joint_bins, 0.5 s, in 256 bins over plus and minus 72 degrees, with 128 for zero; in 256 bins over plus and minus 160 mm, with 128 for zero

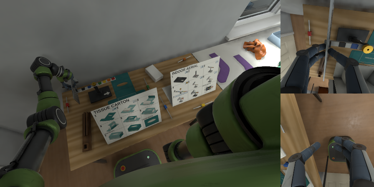R joints 97 -10 100 47 -95 85, 141 -532 835, 12 0 -99, -99 0 -12, 36, tips 0 -27 145, 12 26 147, -12 26 146. L joints 6 45 49 36 -95 88, 715 235 973, 0 6 -100, 4 -100 -6, 4, tips 0 10 145, 12 -11 147, -12 -11 146. Torso joints 719. Base. Camera 96 -25 1708, 47 -18 -87, -36 -93 0

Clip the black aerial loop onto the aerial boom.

128 128 128 128 128 128 72 128 128 128 128 128 128 128 128 128 128 125 149 130 115 138 66 128 139 129 128 117 128 128 117 128 128 128 128 128
